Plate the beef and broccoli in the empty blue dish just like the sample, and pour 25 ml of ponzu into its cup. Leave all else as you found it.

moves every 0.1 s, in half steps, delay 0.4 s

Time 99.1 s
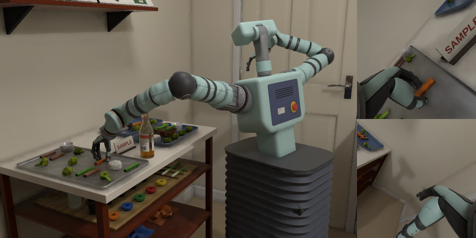C515 R608560744500600500432500574081t513490603i518589604m503590605e693541716 L425624577500600500587500451028t513481605i520440606m506441605e505547539

L503504499
L503496499
Li500500499
hold
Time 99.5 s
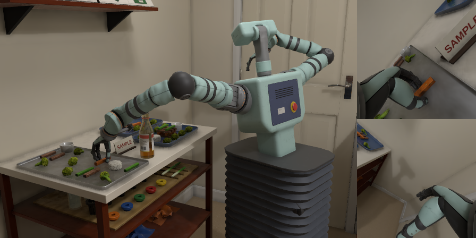C515 R608560744500600500432500574081t513490603i518589604m503590605e693541716 L425625577500600500587500451028t513481605i520440606m506441605e505547539

hold
hold
hold
hold
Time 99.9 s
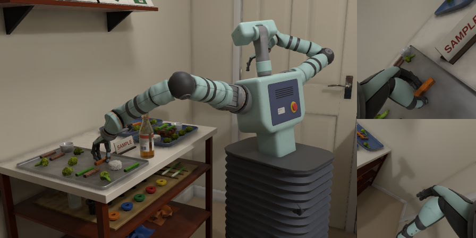C515 R608560744500600500432500574081t513490603i518589604m503590605e693541716 L425625577500600500587500451028t513481605i520440605m506441605e505547539

Lt500496500i500501501m500503500
Lt500494500i500503501m500505500
Lt500494500i500504500m500505500
Lt500495500i500506500m500505500
Lt500495500i500506500m500505500
Lt500495500i500505500m500505500
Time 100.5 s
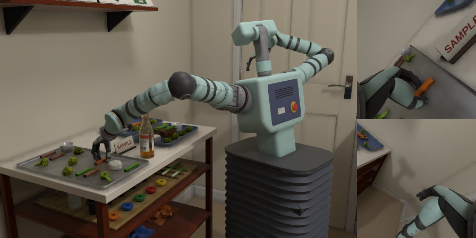C515 R608560744500600500432500574081t513490603i518589604m503590605e693541716 L425625577500600500587500451027t513480605i520440605m505441605e505547539

Lt500495500i500506500m500505500
Lt500499500i500506500m500501500
Lt500496499i500502499m500502499
Lt500492497i499502498m500503498
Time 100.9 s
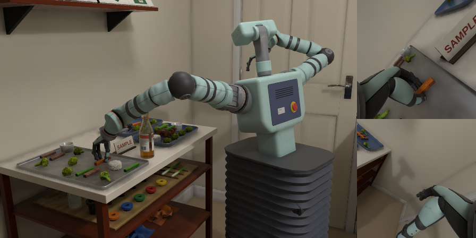C515 R608560744500600500432500574081t513490603i518589604m503590605e693541716 L425625577500600500587500451014t513473605i520446606m505448605e505547539

Li499501499
Lt500493498
Li500503499
hold
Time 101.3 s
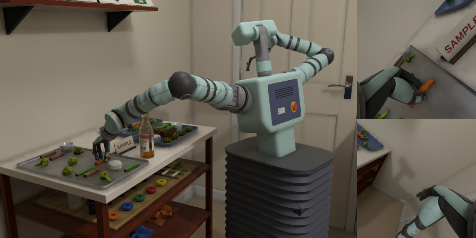C515 R608560744500600500432500574081t513490603i518589604m503590605e693541716 L425625577500600500587500451010t513473605i521450606m506450606e505547539

hold
L501472498
L502444501
L507416513
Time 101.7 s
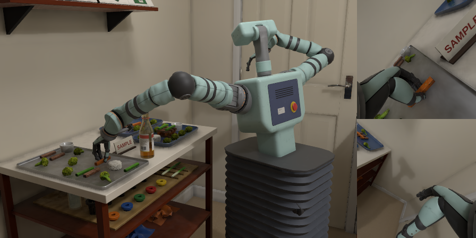C515 R608560744500600500432500574081t513490603i518589604m503590605e693541716 L425625577500600500587500451009t513471605i520449606m506450605e505547539

L509402533
L514424570
L519460602
L516482619500502500500
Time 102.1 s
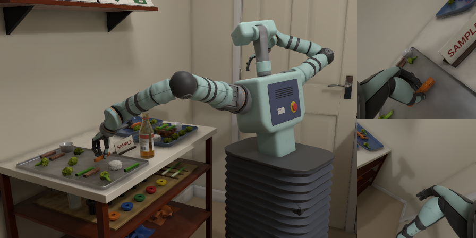C515 R608560744500600500432500574081t513490603i518589604m503590605e693541716 L425619577500600500587500451009t513472605i521450605m506450605e507547538

L513494624
L510498625502502501500
L509496624
L509496624
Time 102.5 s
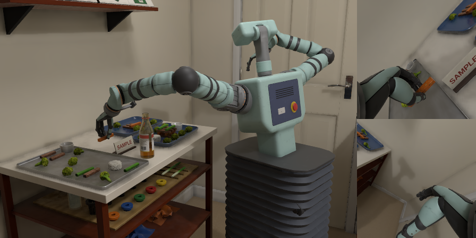C515 R608560744500600500432500574081t513490603i518589604m503590605e693541716 L428604591500600500587500451009t513472605i521450605m506450605e507543540

L508496626502502501500
L506496625e438522582
L506496625t501494498e445516591
L506496625502502501500
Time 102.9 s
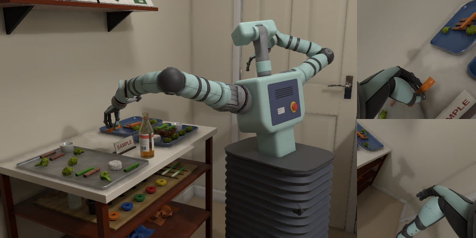C515 R608560744500600500432500574081t513490603i518589604m503590605e693541716 L430604619500600500587500450009t513472605i521450605m506450605e494545550

L507496623
L507496623500502500500
L507496623
L507496623502502501500
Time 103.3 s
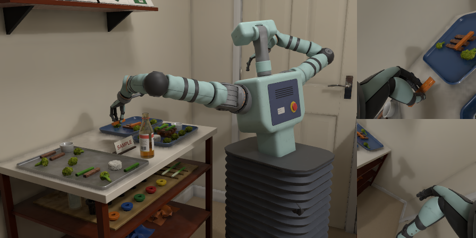C515 R608560744500600500432500574081t513490603i518589604m503590605e693541715 L431604648500600500586500449009t513472605i521450605m506450605e481550568

L506500620
L506510609
L505520590
L503528557
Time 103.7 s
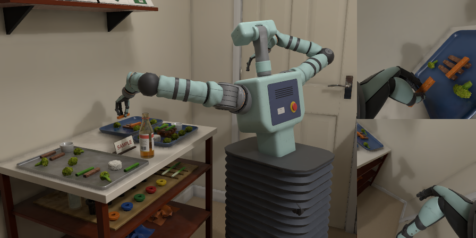C515 R608560744500600500432500574081t513490603i518589604m503590605e693542715 L432603676501600499585499448009t513472604i521449605m506450605e473554592

L501530523e507518529
L499520502e502508513
hold
L500498496
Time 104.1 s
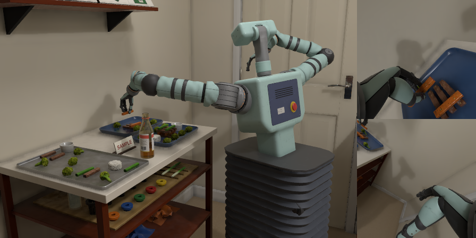C515 R608560745500600500432500574081t513490603i518589604m503590605e693542715 L434606701501600499585499448009t513472604i521449605m506450605e475558616

hold
hold
hold
L500498496
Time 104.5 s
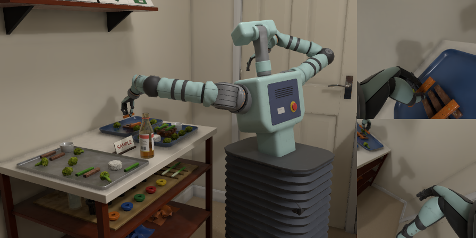C515 R608560744500600500432500574081t513490603i518589604m503590605e693541715 L434610704500600500585500447009t513472604i521449605m506450605e475560620

L498498495
hold
hold
hold
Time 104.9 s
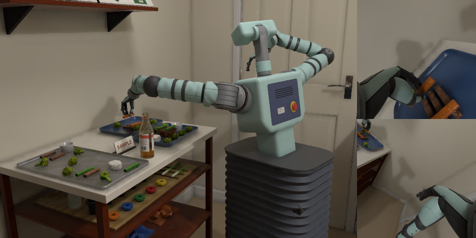C515 R608560744500600500432500574081t513490603i518589604m503590605e693541715 L434611704500600500585500447009t513472604i521449605m506450605e475560620

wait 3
L502504497t502494499
L502514497500502500500
L501526498
L501530498
L501528498
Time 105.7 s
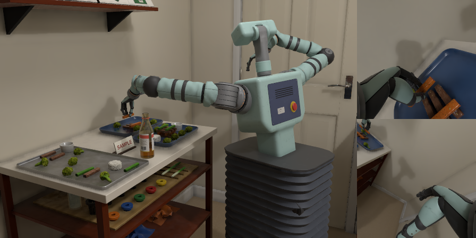C515 R608560744500600500432500574081t513490603i518589604m503590605e693541715 L433611704500600500585500447009t513472604i521449605m506450605e475560620

L501524498
L502516497
L502510497t500495498
L501504498t500498500i500501500m500501500
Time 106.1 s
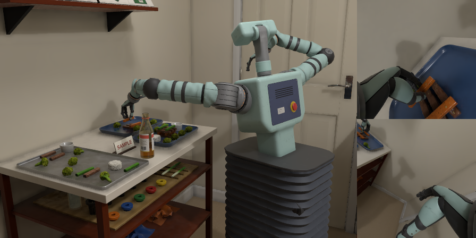C515 R608560744500600500432500574081t513490603i518589604m503590605e693541715 L434616704500600500585500447009t514472605i521449605m506450605e475563620

Lt500501500i500499500m500499500
Lt500501500i500498500m500498500
Lt500502500i500498500m500498500
Lt500502500i500497500m500497500
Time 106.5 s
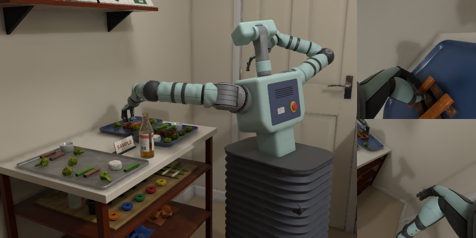C515 R608560744500600500432500574081t513490603i518589604m503590605e693541715 L434621704500600500585500447009t514472605i521449605m506450605e475566620

Lt500504500m500497500
Lt499503500
hold
Lt499500499i499500500
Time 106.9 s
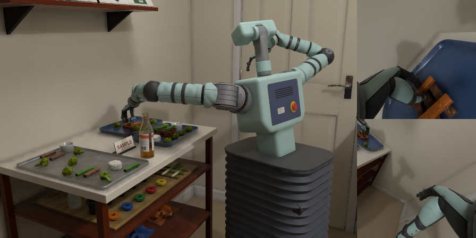C515 R608560744500600500432500574081t513490603i518589604m503590605e693541715 L434621704500600500585500447013t514473605i521447605m506448605e475566620

hold
hold
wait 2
L502474497
L502448492
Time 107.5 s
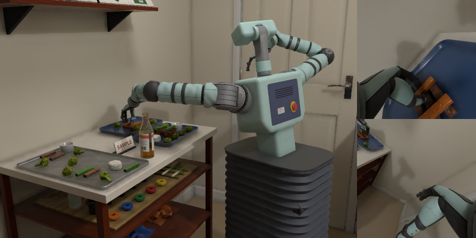C515 R608560744500600500432500574081t513490603i518589604m503590605e693541715 L433621704500600500585500447018t513476604i520445605m506445605e475566620

L501432466500496500500
L497428432500488500500t500503500i500497500m499497500
L496446401500478500500t500509500i500491500m499491500e492458420
L494468384500470500500t500514500i500486500m500486500e497462411
L493486377500464500500t500517500i500483500m500484500
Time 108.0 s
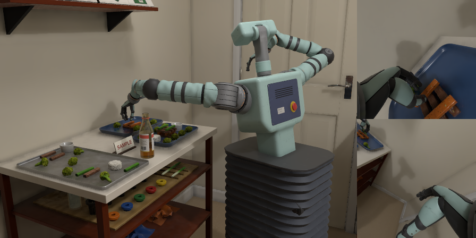C515 R608560745500600500432500574081t513490603i518589604m503590605e693541715 L434614702500600500585500447018t513476604i520445605m506445605e475563619

L494496375499460497500t500518500i500483500m500483500
L495498374499460497500t500516501i500483500m500483500
L493498373498458499500t500516499i500487500m500484500
L493498373498458499500i500492498
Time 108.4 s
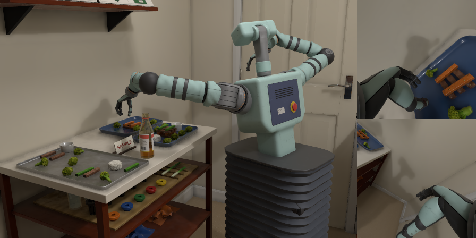C515 R608560744500600500432500574081t513490603i518589604m503590605e693542715 L432605681499600501593501464040t513487604i520434606m505434606e473554602

L494500375498458499500i500496499
L495500374498458499500
L495498374498458499500
L494498375498458499500
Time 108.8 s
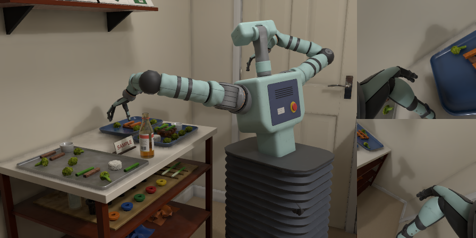C515 R608560744500600500432500574081t513490603i518589604m503590605e693542715 L430604653499600501600501494080t513507604i520414605m505413606e476551582

L494498375498458499500
L495498374498458499500
L493498373498458499500
L494498375498458499500
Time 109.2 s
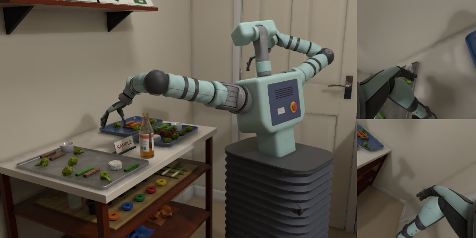C515 R608560744500600500432500574081t513490603i518589604m503590605e693542715 L429605626499600501597500525080t513510603i520412605m505410606e482549565

L494498375498460499500
L496498376500460500500
L495498378500460500500
L495498378498462499500e524502477
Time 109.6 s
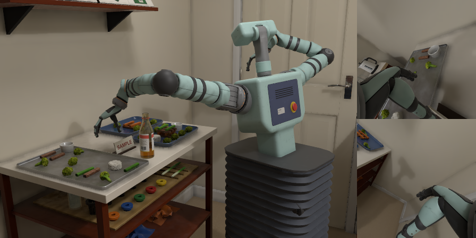C515 R608560744500600500432500574081t513490603i518589604m503590605e693542715 L427605598500600501584500554080t513510603i520412605m505410606e491547553

L496498381497464501500
L495502390499474502500
L497508407498486499500
L498516437497492501500
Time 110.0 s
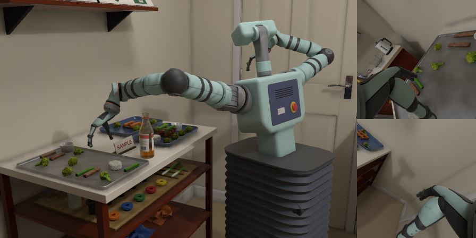C515 R608560744500600500432500574081t513490603i518589604m503590605e693542716 L426605571500600501563499577080t513510603i520412605m505410606e499546545

L501520466
L501512487
L502502497500500500500
hold
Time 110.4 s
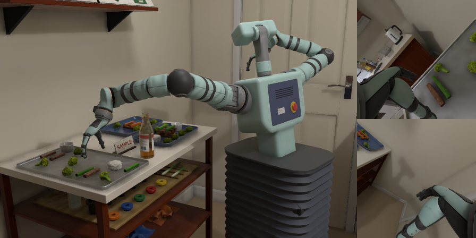C515 R608560744500600500432500574081t513490603i518589604m503590605e693542716 L424607548501600501549499587080t513510603i520412605m505410606e503546541

hold
hold
hold
L502496501
